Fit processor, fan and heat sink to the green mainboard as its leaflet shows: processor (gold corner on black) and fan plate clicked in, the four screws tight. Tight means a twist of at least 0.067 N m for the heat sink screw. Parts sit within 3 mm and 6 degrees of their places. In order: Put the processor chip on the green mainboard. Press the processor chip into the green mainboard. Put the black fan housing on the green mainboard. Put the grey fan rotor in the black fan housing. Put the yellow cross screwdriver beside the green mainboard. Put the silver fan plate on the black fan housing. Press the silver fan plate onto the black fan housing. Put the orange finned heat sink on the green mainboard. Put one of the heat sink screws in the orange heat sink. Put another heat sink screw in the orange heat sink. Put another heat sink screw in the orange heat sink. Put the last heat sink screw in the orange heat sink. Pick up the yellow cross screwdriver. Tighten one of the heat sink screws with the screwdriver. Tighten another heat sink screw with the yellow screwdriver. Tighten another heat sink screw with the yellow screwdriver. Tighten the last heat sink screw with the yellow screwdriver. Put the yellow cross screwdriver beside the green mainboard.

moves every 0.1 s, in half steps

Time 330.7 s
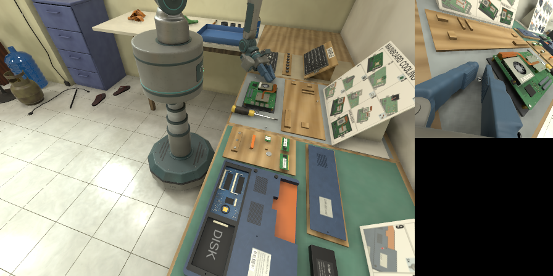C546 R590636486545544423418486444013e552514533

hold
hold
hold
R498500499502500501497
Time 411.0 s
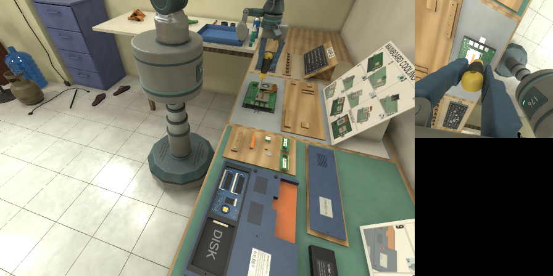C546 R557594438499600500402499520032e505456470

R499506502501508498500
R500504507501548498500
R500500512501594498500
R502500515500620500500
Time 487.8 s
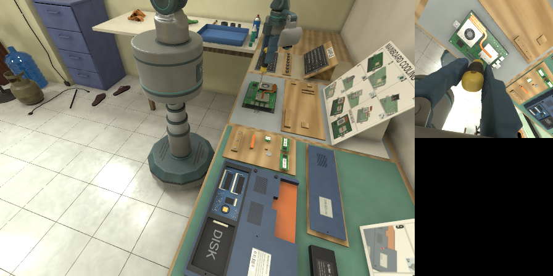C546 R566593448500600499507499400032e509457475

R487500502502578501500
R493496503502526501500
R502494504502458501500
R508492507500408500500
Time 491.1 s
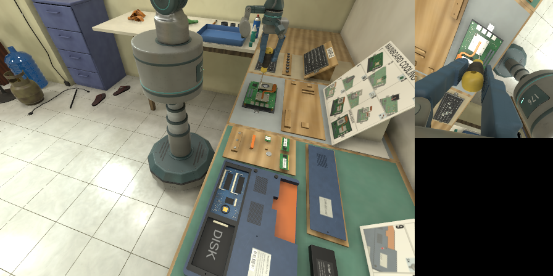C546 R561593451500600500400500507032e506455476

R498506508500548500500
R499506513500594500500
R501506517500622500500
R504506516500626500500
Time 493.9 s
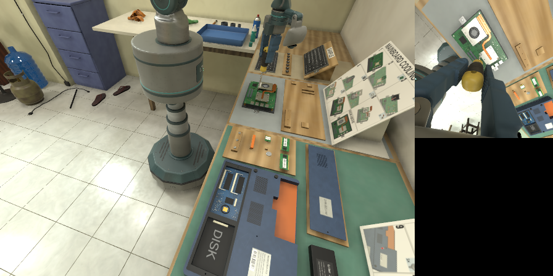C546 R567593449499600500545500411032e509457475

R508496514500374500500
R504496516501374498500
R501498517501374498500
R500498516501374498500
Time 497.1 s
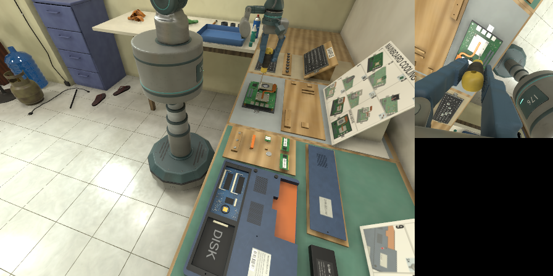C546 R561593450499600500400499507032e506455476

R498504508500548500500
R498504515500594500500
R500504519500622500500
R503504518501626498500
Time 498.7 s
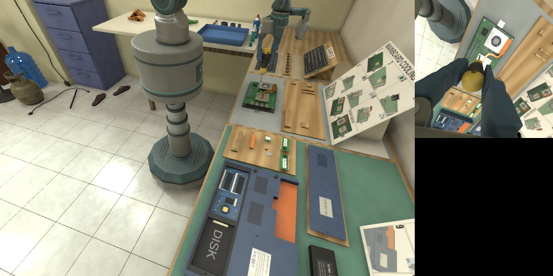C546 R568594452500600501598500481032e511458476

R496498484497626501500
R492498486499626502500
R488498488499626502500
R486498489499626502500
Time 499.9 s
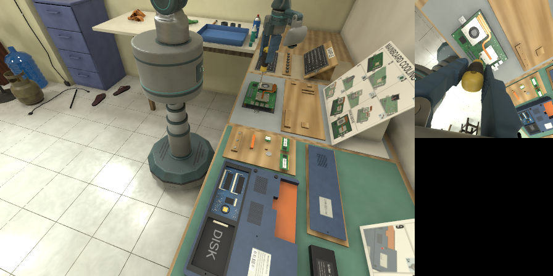C546 R567593449499600500545500411032e509457475

R508496514501374498500
R506496518501376498500
R501496517501376498500
R499498518500374500500
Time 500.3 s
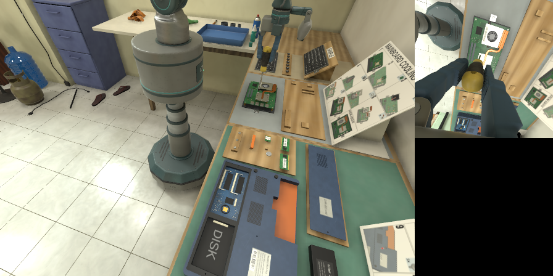C546 R568593452500600500597500477032e510457476

R495498516500374500500
R492498516500374500500
R487496513500374500500
R487496511500374500500
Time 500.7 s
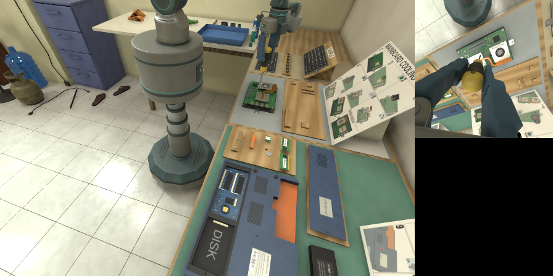C546 R567593455500600500580500560032e509456478

R484498507502374501500
R484498504502374501500
R483496501500374500500
R482496499498374499500
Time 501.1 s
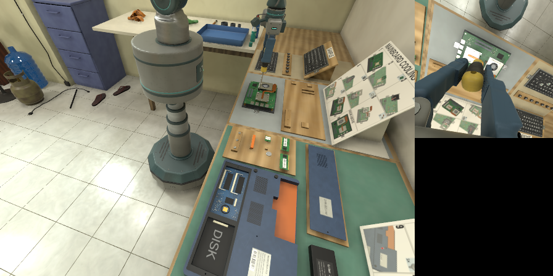C546 R564593455500600501505499600032e507455478

R483498497499374502500
R485498493499374502500
R488498488499374502500
R489496487500374500500
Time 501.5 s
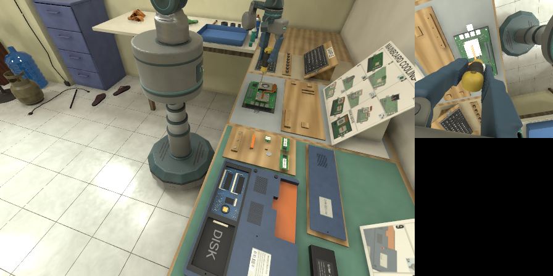C546 R561593453499600500427499568032e506455477

R492496486500374500500
R497498486498382499500
R498498492498422499500
R499498497498466499500
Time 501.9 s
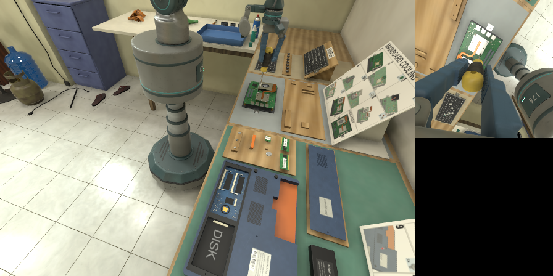C546 R561593451500600500400500508032e506455476

R499496502
hold
hold
hold
R499502502
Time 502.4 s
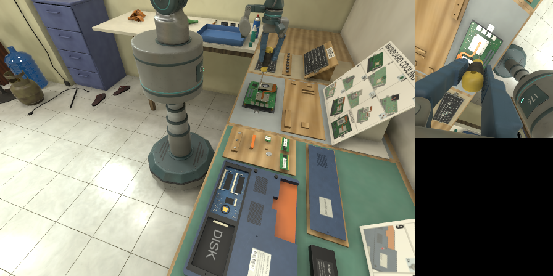C546 R561593451500600500400500507032e506455476

R499506502
R499508502
R498506503500506500500
R497502510502548501500
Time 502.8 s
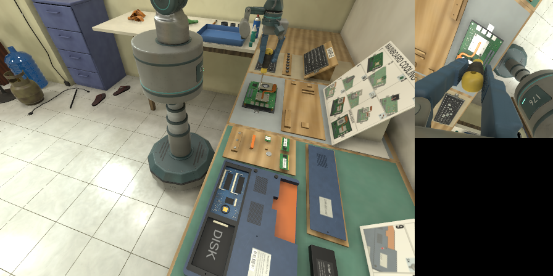C546 R561594451500600499401500511032e507456476

R499500513502594501500
R501500517503620499500
R504500516503626499500
R507500516501626498500
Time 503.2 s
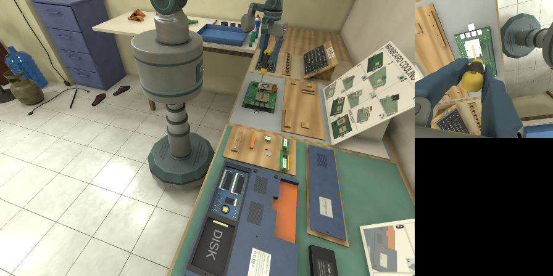C546 R562594454500600499440500580032e507455477

R509500512503626499500
R511500509503626499500
R513500506503626499500
R512500503501626498500
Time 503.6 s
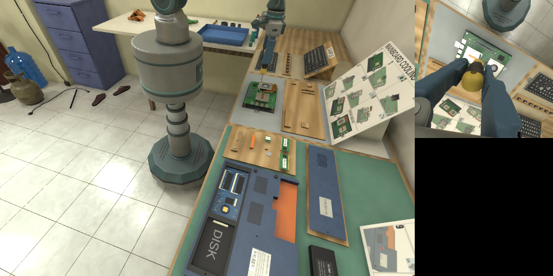C546 R565594455499600499522501597032e509456478

R512500500501626498500
R511500497502628497500
R511500493501628498500
R508500491501626498500
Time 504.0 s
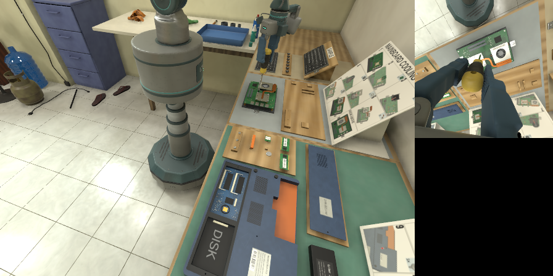C546 R567594454499600500590501545032e510457477

R505500489501626498500
R501500487501626498500
R499500486501626498500
R497500486500626500500
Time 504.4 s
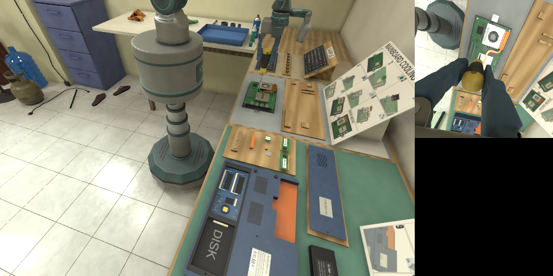C546 R568594451500600501592500460032e511458475

R491500488500628500500
R487500490500628500500
R486500492500628500500
R484500495499626502500
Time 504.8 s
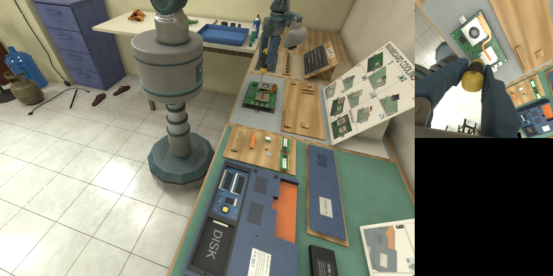C546 R566594449501600500527500404032e510458474

R485500498501618503500
R488494500502578501500
R493490500502524501500
R502488504502456501500
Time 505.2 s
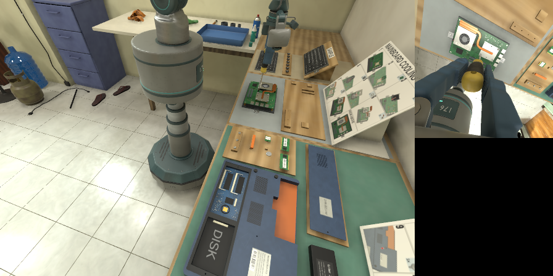C546 R565593448500600500487500401032e509457474

R509492505500406500500
R511496509500380500500
R510496511500376500500
R508496514500374500500
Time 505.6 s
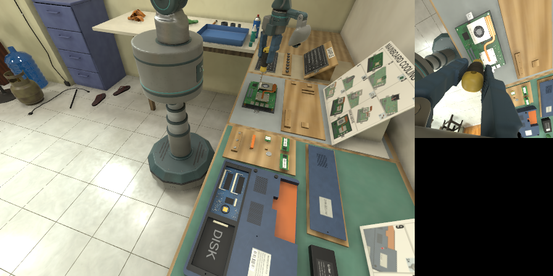C546 R567593450499600500563501422032e510457475

R505496515501374498500
R502498515501374498500
R500498516501376498500
R495498516500374500500
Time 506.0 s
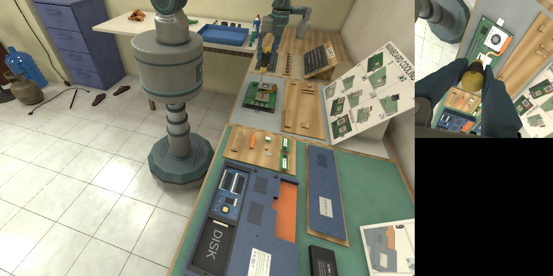C546 R568593452500600500600500498032e510457476

R492496516500374500500
R489496514500374500500
R488496512500374500500
R486498508500374500500
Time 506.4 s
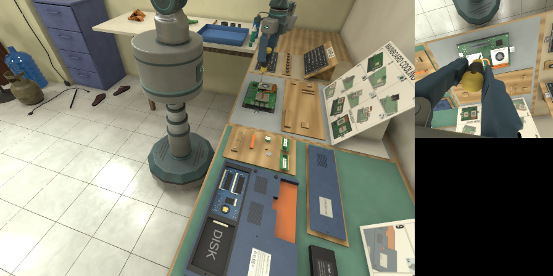C546 R566593455500600500565500576032e509456478

R485498505500374500500
R483498501500374500500
R482496499499374502500
R483496497499374502500
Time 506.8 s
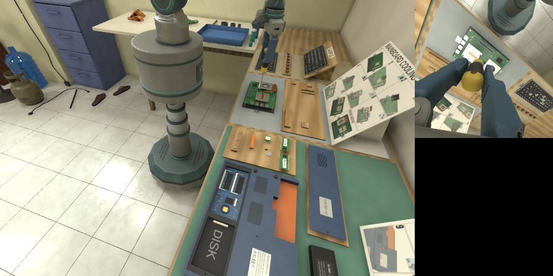C546 R563593455500600500484500599032e507455478

R485498493499374502500
R487498490500374500500
R490498489500374500500
R494496487500374500500
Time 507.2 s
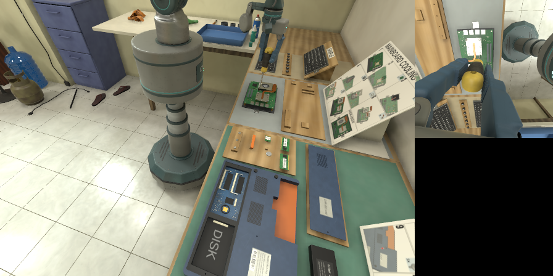C546 R561593453500600501414499551032e506455477

R496498488497382501500
R498498492497422501500
R497498498498466499500
hold
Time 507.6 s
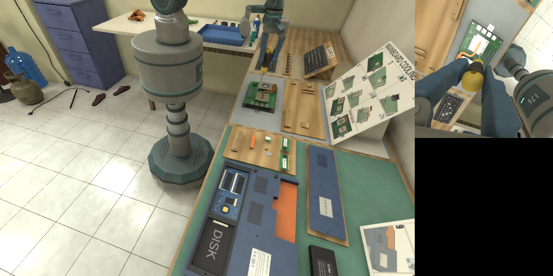C546 R561593451500600500400500507032e506455476

hold
R499496502
R499496502500500500500
hold
R499500502
R499502502
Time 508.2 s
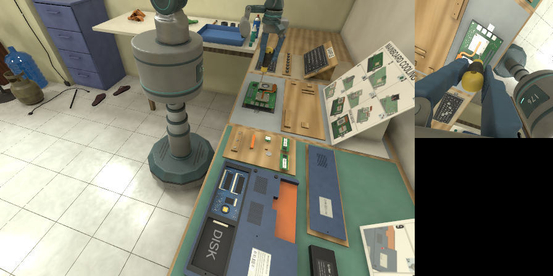C546 R561593451500600500400500507032e506455476

R499504502
R497506501
R498506503500524500500
R499506509500568500500
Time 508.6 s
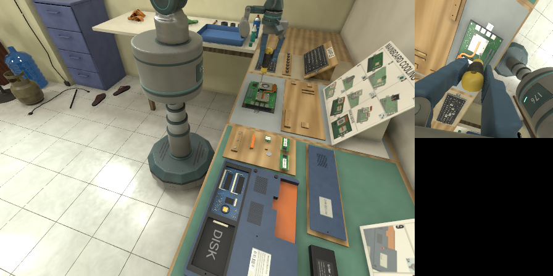C546 R561594451500600500402500517032e507455476

R501506514500604500500
R502506515500616500500
R505506515501618498500
R507506511501620498500
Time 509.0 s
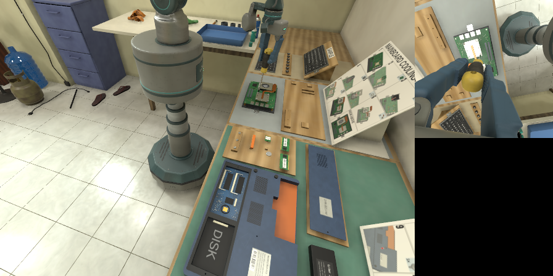C546 R562594454500600499443500582032e507456477

R508504510501620498500
R508502510503620499500
R510502506503618499500
R511502505503618499500
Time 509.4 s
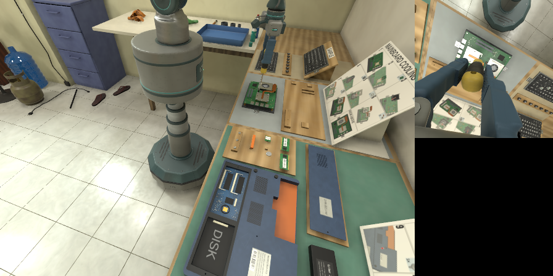C546 R565594455499600499522501598032e509456478

R512502500501620498500
R511502497502620497500
R509500494502620497500
R507500492501618498500
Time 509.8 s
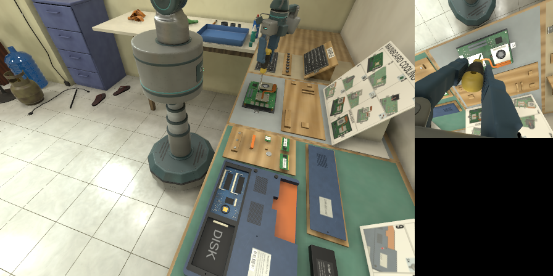C546 R567594454499600500587501550032e510457477

R505500491501610498500
R502500492501594498500
R501500494501574498500
R500500496500556500500
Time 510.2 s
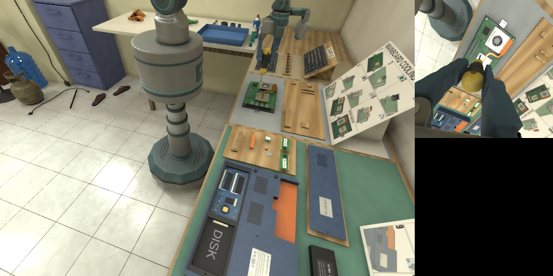C546 R568594452499600500600501491032e511458476

R499500497500540500500
R498500499501528498500
R497500501499518497500
hold
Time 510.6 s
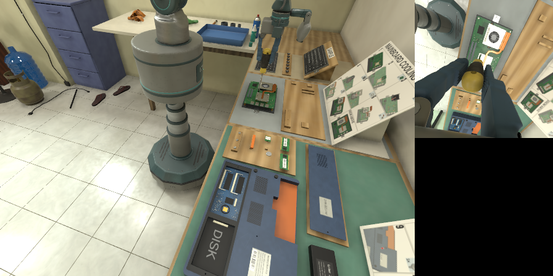C546 R568594452500600500596500473032e511458476

hold
hold
R497500498500532500500
R497500493500566500500
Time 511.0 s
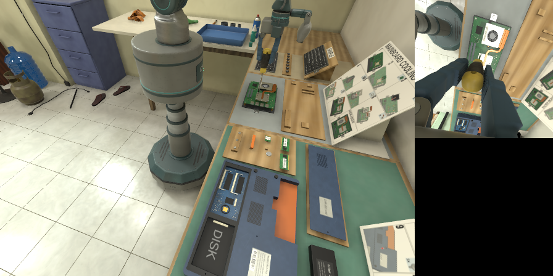C546 R568594451499600500592501460032e511458476

R494500491501588498500
R494500491501584498500
R493500496500556500500
hold
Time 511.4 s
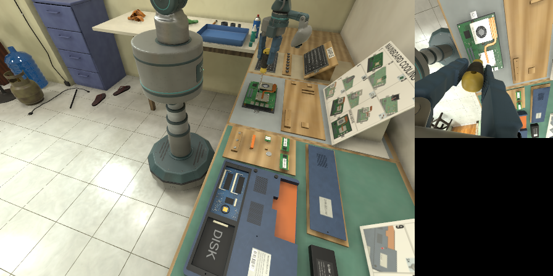C546 R568594449500600500564500423032e511458475

hold
hold
R494500499500536500500
R490500497500570500500
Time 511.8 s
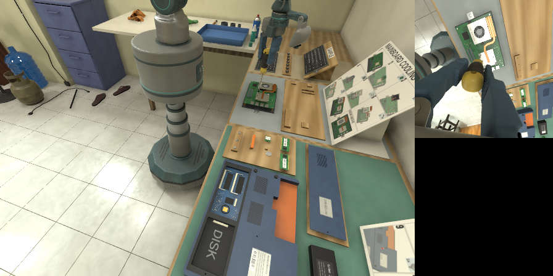C546 R567594449500600500551500414032e510458475

R489500495500584500500
R489500498500578500500
R491500499500564500500
R493500500502550501500
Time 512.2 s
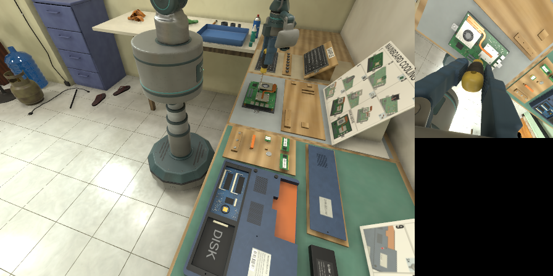C546 R566594448500600500506500400032e510457474

R493500500502536501500
R493500503502526501500
R493500503500516500500
hold
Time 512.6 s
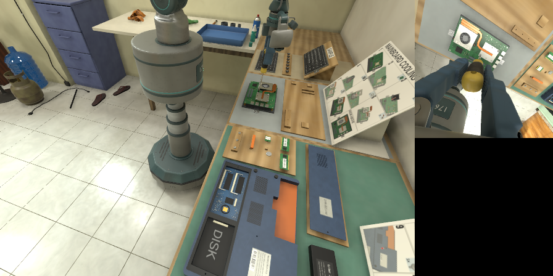C546 R565594448500600500491500400032e509457474

hold
hold
R496494502
R498490503502494501500
R502488504502454501500
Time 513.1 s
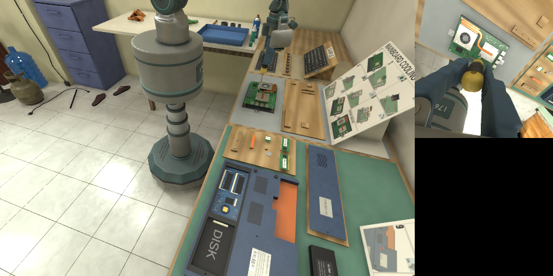C546 R565594448500600500494500400032e509457474

R508488507502410501500
R511492509500384500500
R510496511498380499500
R508498514500380500500
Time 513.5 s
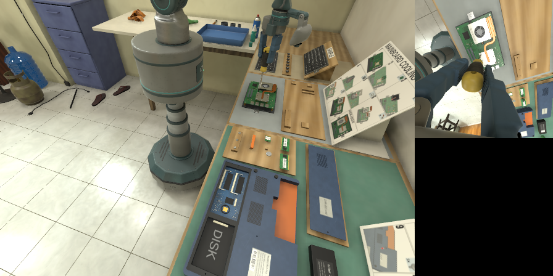C546 R567593450500600500566500425032e510457475

R504498516500380500500
R501498517501380498500
R498496515501388498500
R497496510500426500500
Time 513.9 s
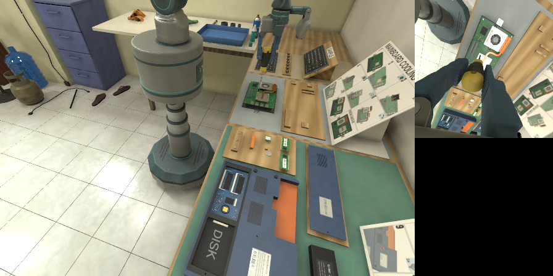C546 R568593453500600500600500495032e510457476

R498496503500468500500
R499498502
hold
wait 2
R499500502
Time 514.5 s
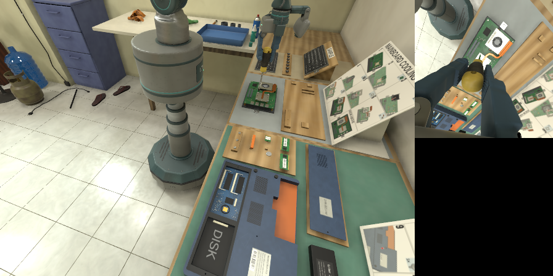C546 R568593453500600500600500501032e510457476

R499502502
R499506502
R499504502500506500500
R499502497500546500500
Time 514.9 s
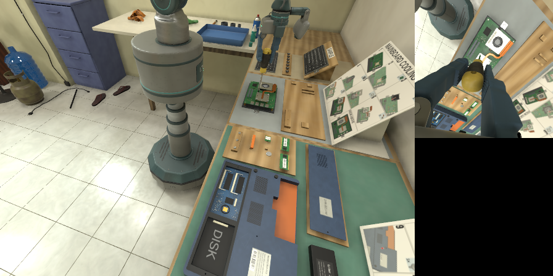C546 R568594453500600500600500500032e511458476

R501500491500586500500
R497500489501598498500
R496500491501586498500
R494500494500568500500
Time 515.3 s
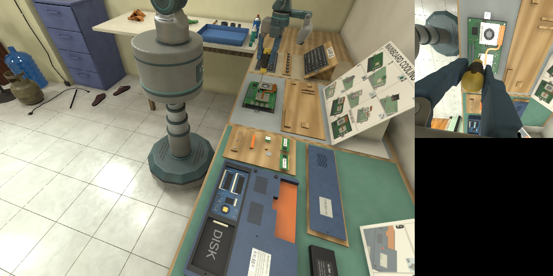C546 R568594451500600501584501446032e511458475

R496500495500552500500
R495500497500536500500
R496500500500526500500
R496500500500516500500
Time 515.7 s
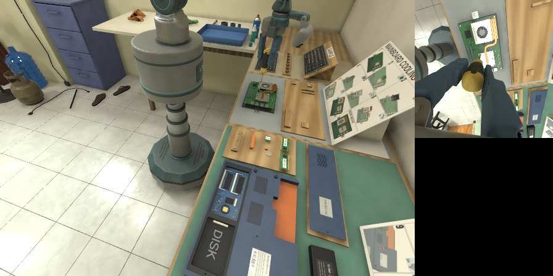C546 R568594450500600501567501425032e511458475

R496500502
hold
hold
R496488502
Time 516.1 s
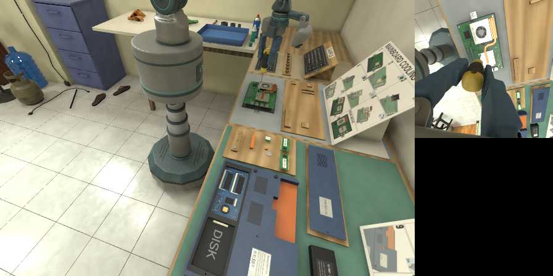C546 R568594450500600500564500424032e511458475

R496480502500494500500
R500476504500458500500
R505478508499414502500
R506492509499388502500
